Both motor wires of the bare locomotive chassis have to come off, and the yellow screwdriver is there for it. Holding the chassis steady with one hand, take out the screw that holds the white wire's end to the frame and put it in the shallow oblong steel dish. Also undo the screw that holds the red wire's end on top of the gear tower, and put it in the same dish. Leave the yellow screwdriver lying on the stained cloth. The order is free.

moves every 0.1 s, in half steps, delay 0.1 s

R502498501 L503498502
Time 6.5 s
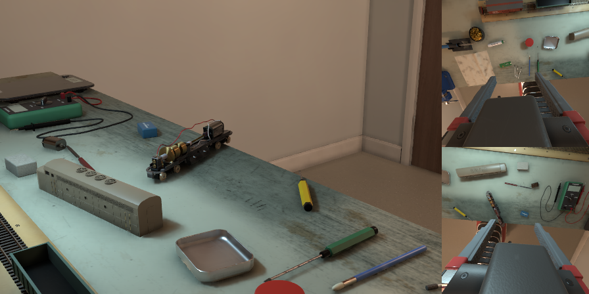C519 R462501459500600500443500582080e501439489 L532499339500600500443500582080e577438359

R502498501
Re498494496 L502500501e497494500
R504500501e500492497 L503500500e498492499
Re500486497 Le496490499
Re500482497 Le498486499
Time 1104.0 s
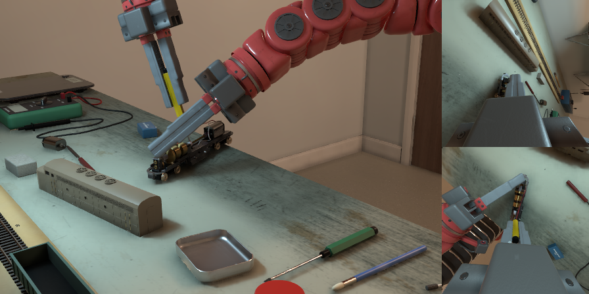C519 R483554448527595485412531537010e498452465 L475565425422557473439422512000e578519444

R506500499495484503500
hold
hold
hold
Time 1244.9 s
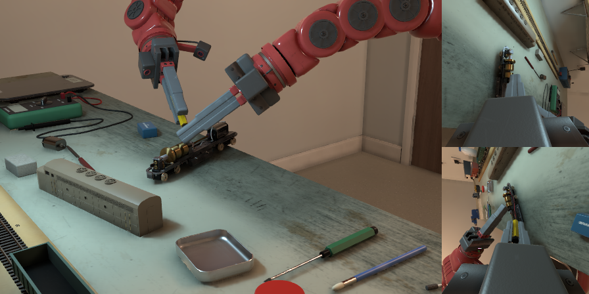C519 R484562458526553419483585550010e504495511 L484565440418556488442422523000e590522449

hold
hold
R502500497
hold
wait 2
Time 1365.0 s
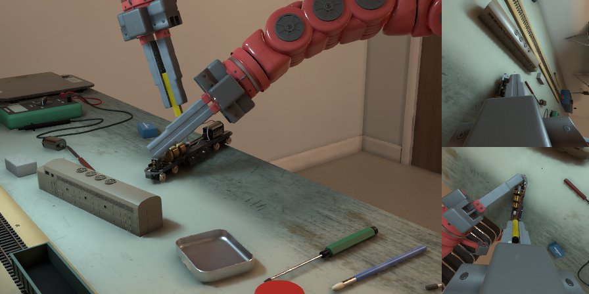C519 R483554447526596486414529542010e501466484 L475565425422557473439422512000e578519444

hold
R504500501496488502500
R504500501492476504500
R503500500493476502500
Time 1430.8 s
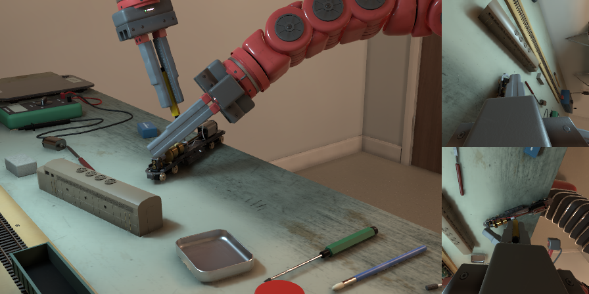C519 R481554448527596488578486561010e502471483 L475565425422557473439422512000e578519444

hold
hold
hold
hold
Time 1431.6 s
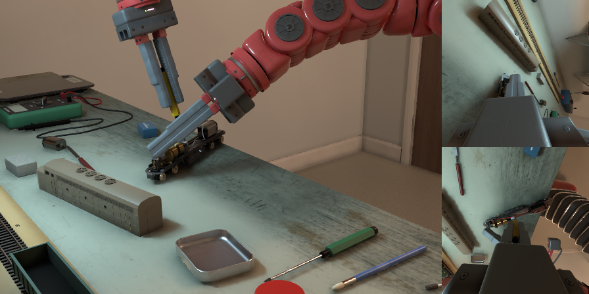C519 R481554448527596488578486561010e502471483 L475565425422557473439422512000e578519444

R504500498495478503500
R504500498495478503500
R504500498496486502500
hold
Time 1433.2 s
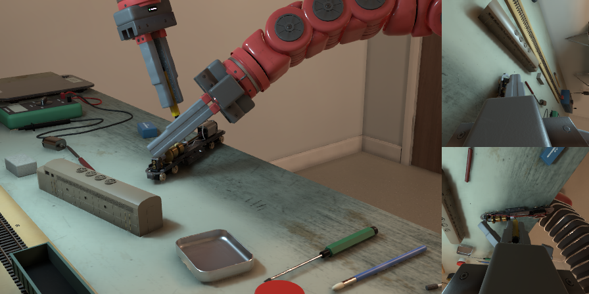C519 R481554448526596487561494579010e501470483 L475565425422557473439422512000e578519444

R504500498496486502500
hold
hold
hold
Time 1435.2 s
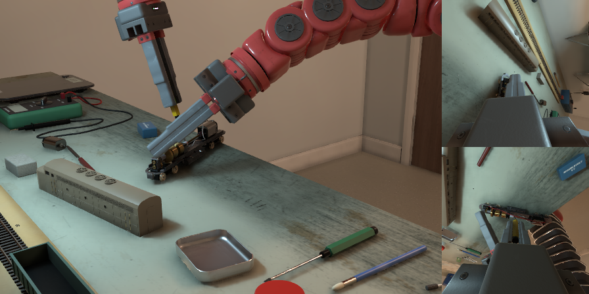C519 R482554448526596487536503593010e501470484 L475565425422557473439422512000e578519444

R504500498495482503500
R503500500493478502500
hold
hold
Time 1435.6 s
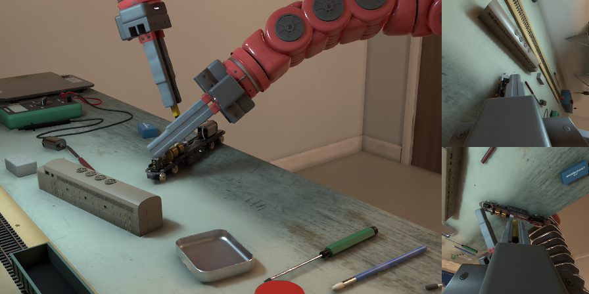C519 R482554448526596487528506596010e501470484 L475565425422557473439422512000e578519444

R504500498499496502500
hold
hold
hold
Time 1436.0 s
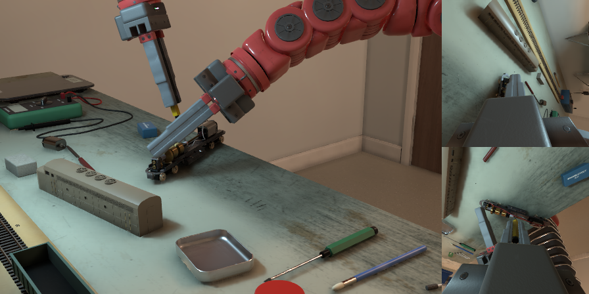C519 R482554448526596486525507597010e501470484 L475565425422557473439422512000e578519444

R502500497499488502500
R504500498495478503500
R504500498495478503500
hold
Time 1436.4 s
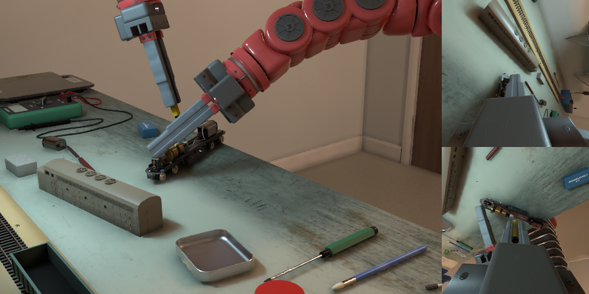C519 R482554448526596487519508598010e501470484 L475565425422557473439422512000e578519444

hold
hold
hold
hold
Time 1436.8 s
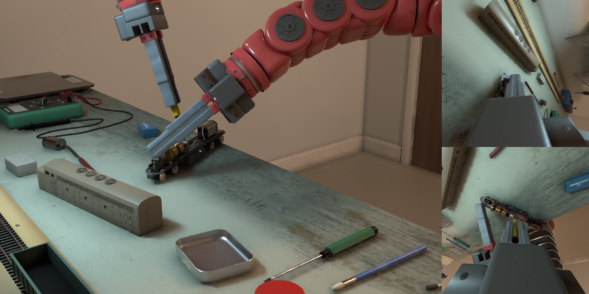C519 R482554448526596487515509598010e501470484 L475565425422557473439422512000e578519444

hold
hold
hold
hold
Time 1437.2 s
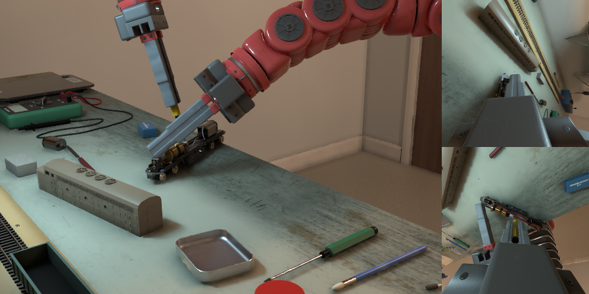C519 R482554448526596487515509598010e501470484 L475565425422557473439422512000e578519444

hold
hold
hold
hold
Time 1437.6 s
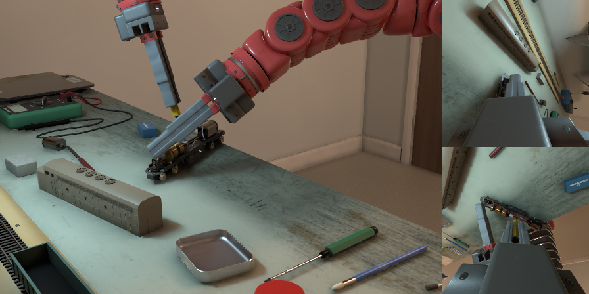C519 R482554448526596487515509598010e501470484 L475565425422557473439422512000e578519444

R502498497
R502496497
R500492497
R497490500
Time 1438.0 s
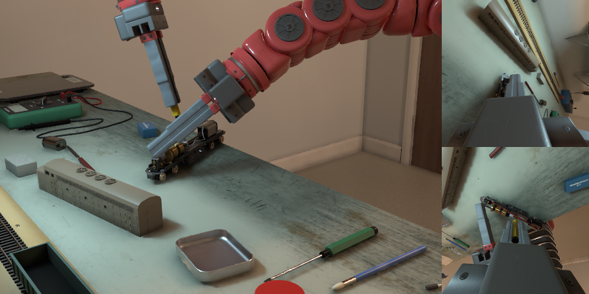C519 R482554448526596487514509599010e501470484 L475565425422557473439422512000e578519444

hold
hold
R501496498
hold
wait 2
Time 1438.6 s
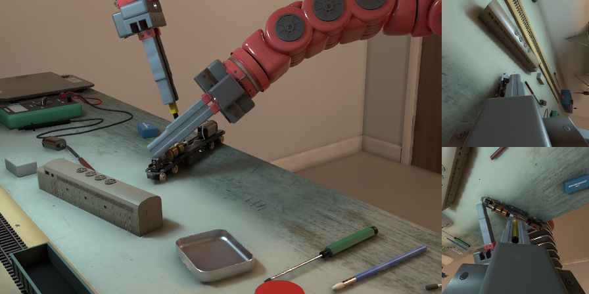C519 R481553448526596487514509598010e501469484 L475565425422557473439422512000e578519444

R503498500508532496500
R502498501517564491500
R504498501524590489500
R502498501525594487500
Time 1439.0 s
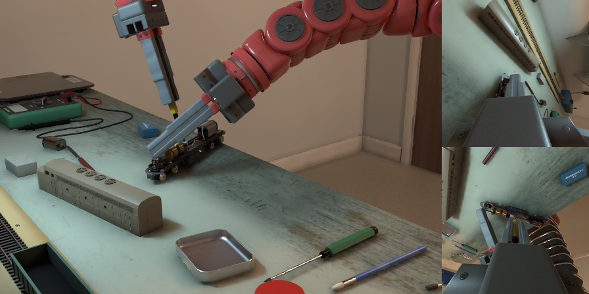C519 R481553448526596487534504594010e501470484 L475565425422557473439422512000e578519444

R504496501519568492500
R503496500511538496500
hold
hold
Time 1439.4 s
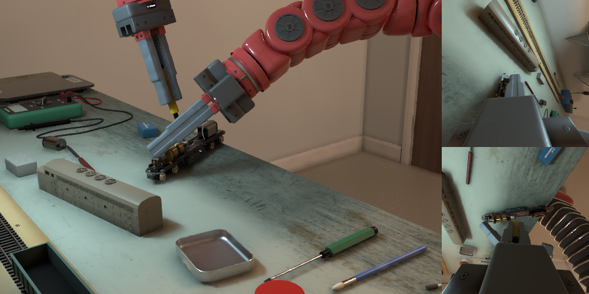C519 R481553448526596487565493575010e502470484 L475565425422557473439422512000e578519444

hold
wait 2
R500498500501500498500
hold
hold
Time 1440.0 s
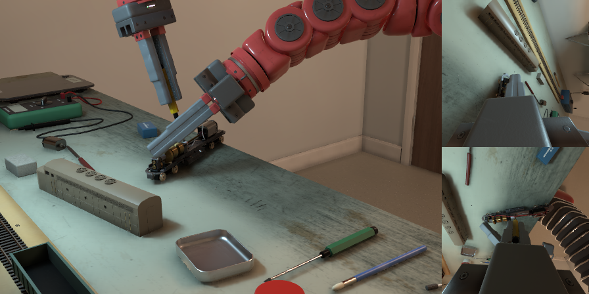C519 R481553448526596487566492575010e501470484 L475565425422557473439422512000e578519444

R504498501
R505498504
hold
R500498503498500499500
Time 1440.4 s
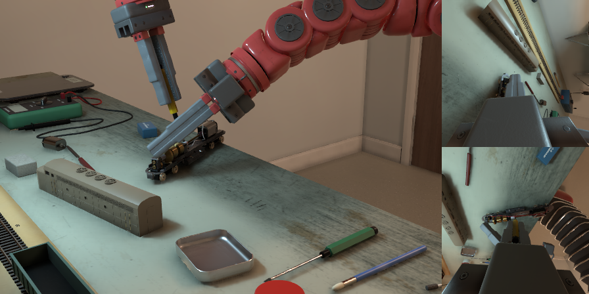C519 R481553448527596487566492575010e501470484 L475565425422557473439422512000e578519444

R502498501
hold
hold
hold
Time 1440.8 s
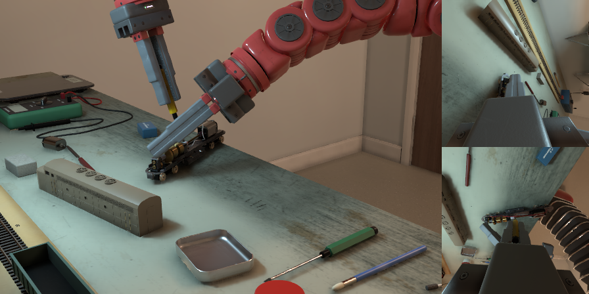C519 R481553449527595487566492575010e501471484 L475565425422557473439422512000e578519444

R504498498500496500500
R505498497499492502500
R508498496498488503500
R507500498496486502500
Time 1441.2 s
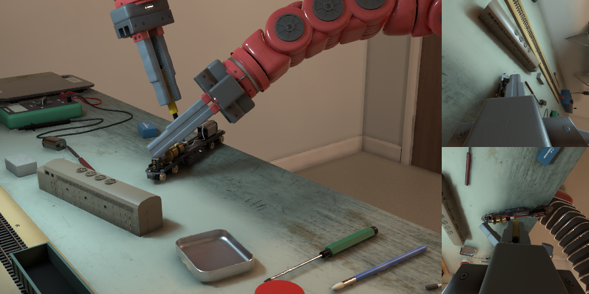C519 R481554449527595487564492577010e501471484 L475565425422557473439422512000e578519444

R504500498496486502500
R503500500496488502500
R504498498498490503500
R504498498499492502500
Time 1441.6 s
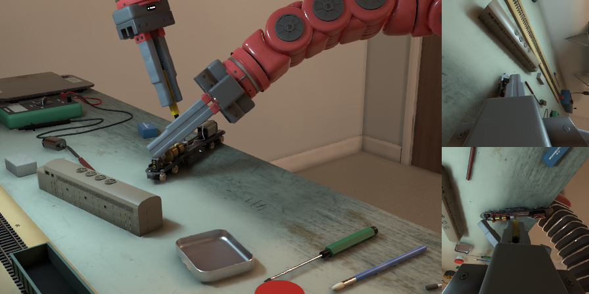C519 R481554448527595487559494581010e501471484 L475565425422557473439422512000e578519444

hold
R501498498
hold
hold
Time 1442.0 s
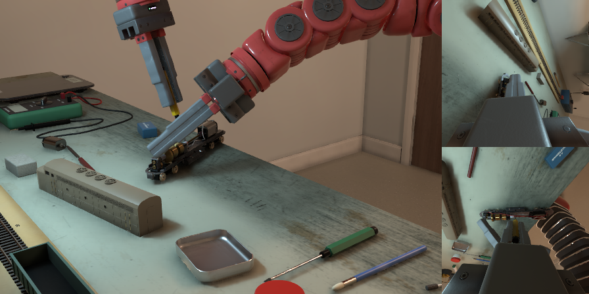C519 R481554448527595487556495583010e501471483 L475565425422557473439422512000e578519444

hold
hold
R503498500
hold
hold
hold
hold
R503498500
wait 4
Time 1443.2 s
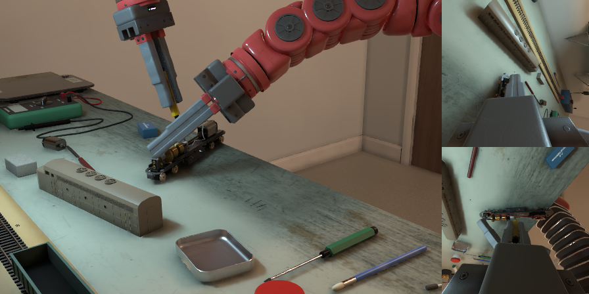C519 R481554448527595487556495583010e501471483 L475565425422557473439422512000e578519444

hold
R502498497
hold
hold
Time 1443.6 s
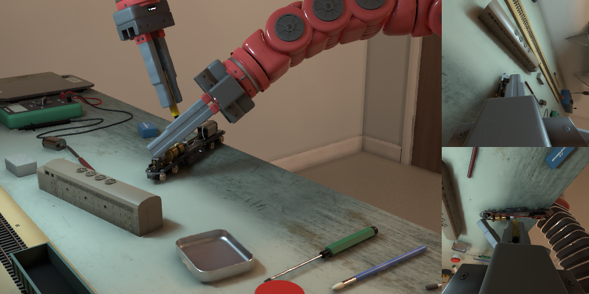C519 R481554448527595487556495583010e501471483 L475565425422557473439422512000e578519444

hold
hold
hold
hold
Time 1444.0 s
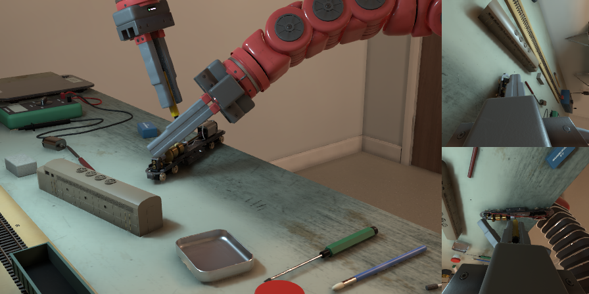C519 R481554448527595487556495583010e501471483 L475565425422557473439422512000e578519444

hold
hold
hold
hold
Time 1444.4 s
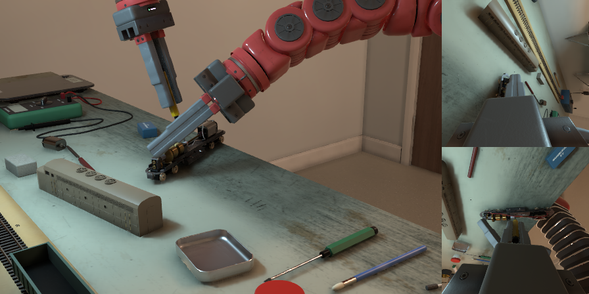C519 R481554448527595487556495583010e501471483 L475565425422557473439422512000e578519444

hold
hold
R504498501
hold
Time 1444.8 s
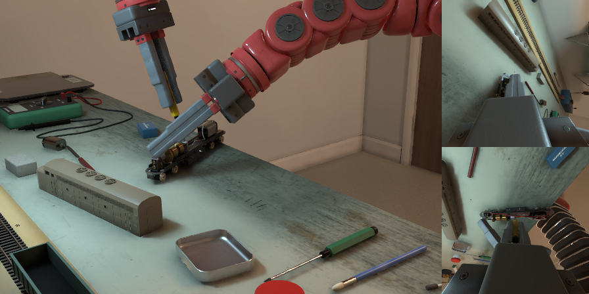C519 R481554448527595487556495583010e501471483 L475565425422557473439422512000e578519444

hold
hold
hold
hold
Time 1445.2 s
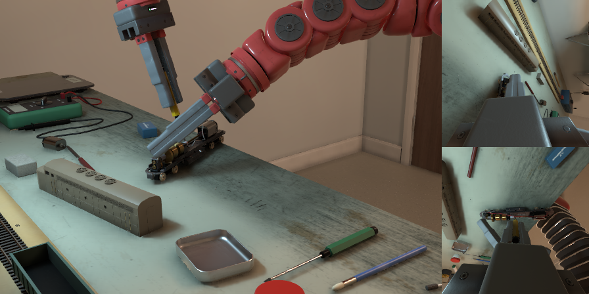C519 R481554448527595487556495583010e501471483 L475565425422557473439422512000e578519444

hold
hold
hold
hold
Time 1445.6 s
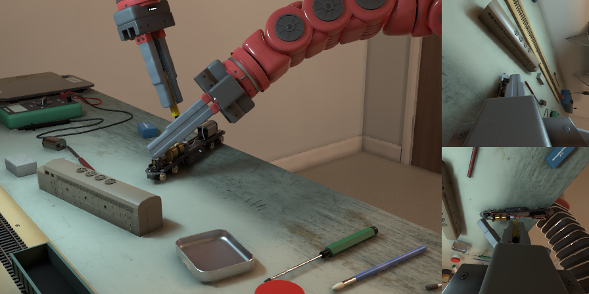C519 R481554448527595487556495583010e501471483 L475565425422557473439422512000e578519444

hold
hold
hold
hold
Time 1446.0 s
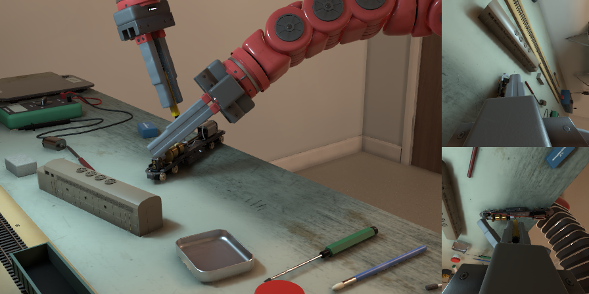C519 R481554448527595487556495583010e501471483 L475565425422557473439422512000e578519444

hold
hold
hold
hold
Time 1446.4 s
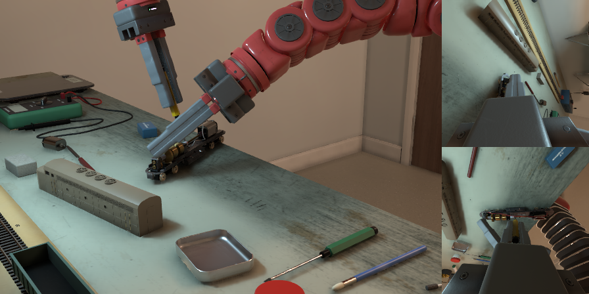C519 R481554448527595487556495583010e501471483 L475565425422557473439422512000e578519444

R503500500
hold
hold
R503500500496488502500
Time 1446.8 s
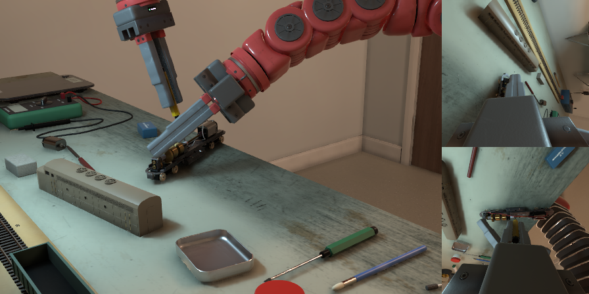C519 R481554448527595487556495583010e501471483 L475565425422557473439422512000e578519444

R504500501492478504500
R506500499493478505500
hold
hold
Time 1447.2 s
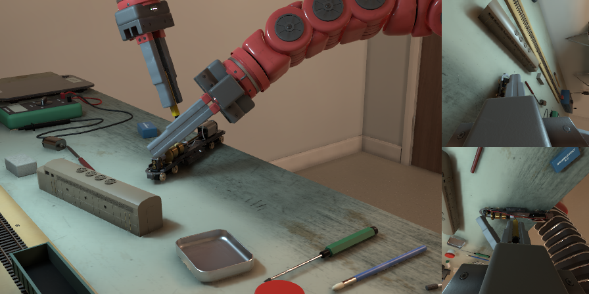C519 R482554448527595487548499588010e501471484 L475565425422557473439422512000e578519444

hold
hold
R504500498
R503500500497492500500
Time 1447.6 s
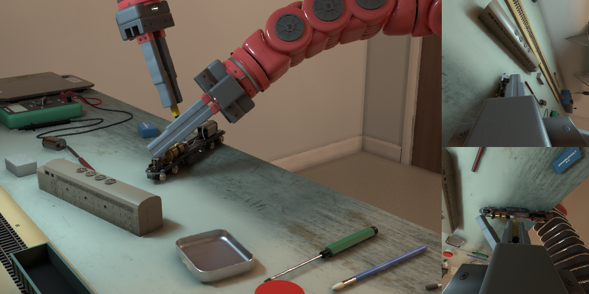C519 R482554448527595487547499588010e501470484 L475565425422557473439422512000e578519444

R503500500494482501500
R503500500493478502500
R504500498496482502500
hold
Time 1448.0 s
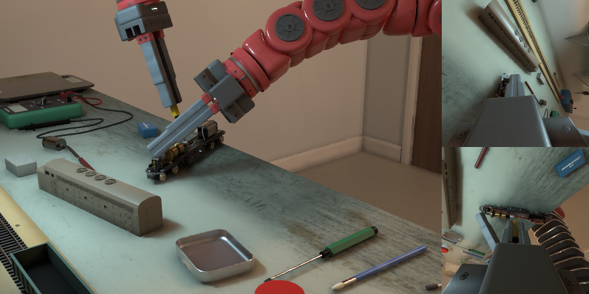C519 R481554448527595486539502592010e501471484 L475565425422557473439422512000e578519444

hold
hold
hold
R503500500496488502500
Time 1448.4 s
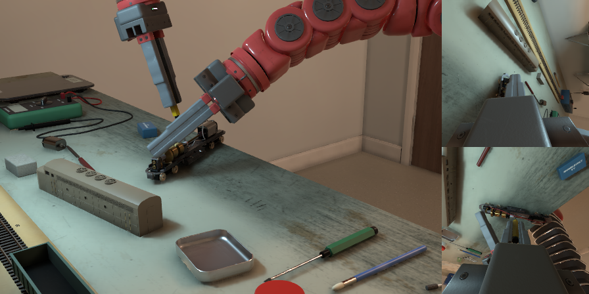C519 R481554448527595487536503593010e501471484 L475565425422557473439422512000e578519444

R504500498495478503500
R504500498495478503500
hold
hold
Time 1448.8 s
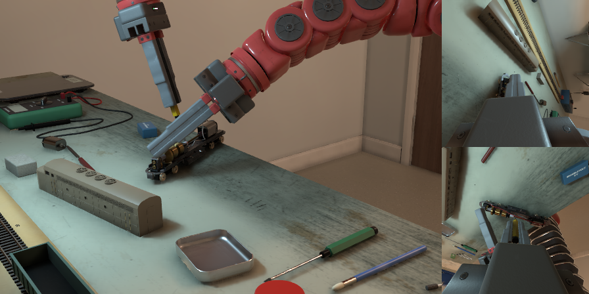C519 R481554448527595487527505596010e501470484 L475565425422557473439422512000e578519444

hold
hold
R503500500496488502500
R503500500492478504500
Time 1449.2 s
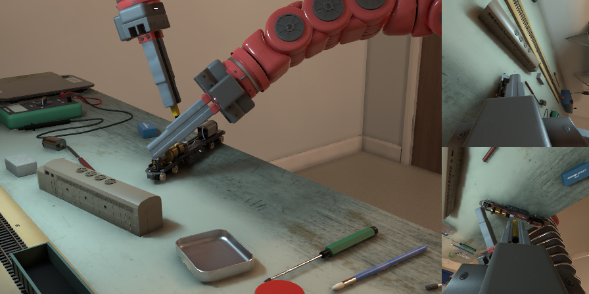C519 R481554448527595487526506596010e501470484 L475565425422557473439422512000e578519444

R503500500493480502500
R503500500496488502500
hold
hold
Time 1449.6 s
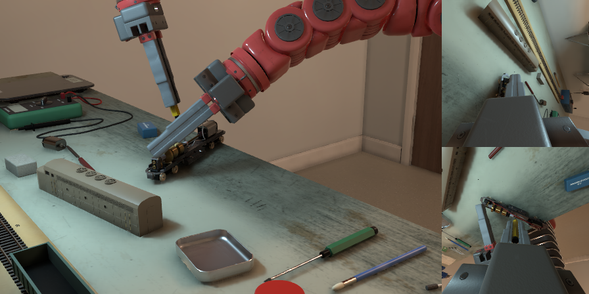C519 R481554448527595486516510598010e501470484 L475565425422557473439422512000e578519444

hold
R504500498498488503500
R504500498495478503500
R504500498495478503500
R503500500496486502500
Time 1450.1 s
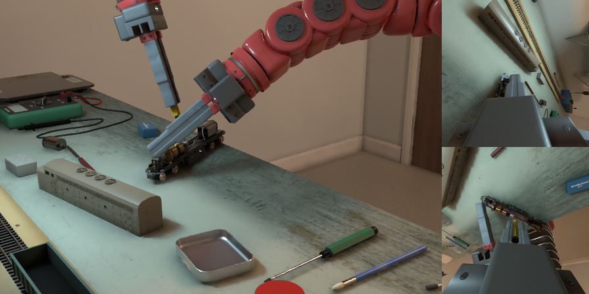C519 R482554448527595486511511599010e501470484 L475565425422557473439422512000e578519444

hold
hold
hold
R503500500496488502500
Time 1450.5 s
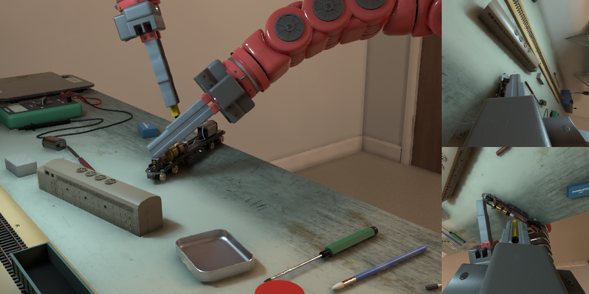C519 R481554448527595486505513599010e501470484 L475565425422557473439422512000e578519444

R502500497495478503500
R502500497495478503500
hold
hold
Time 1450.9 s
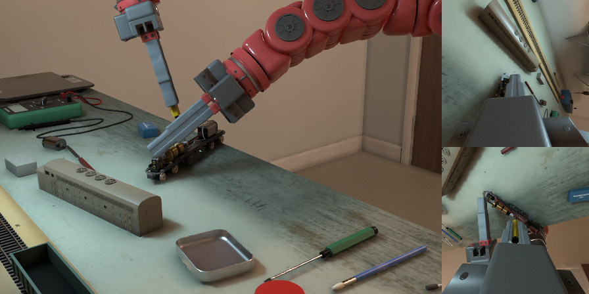C519 R481554448527595486497515599010e501470484 L475565425422557473439422512000e578519444

hold
hold
R503500500496488502500
R503500500492478504500
